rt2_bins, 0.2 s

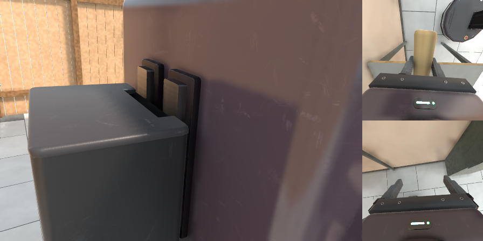R 413 -227 1006, 56 0 -83, 0 -100 0, 110. L 503 195 984, 0 0 -100, -100 0 0, 44. Base. Camera -142 -196 1461, 47 81 -34, 88 -48 6

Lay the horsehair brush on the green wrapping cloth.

0 129 128 128 128 128 128 0 129 128 128 128 128 128 170 82 128 128
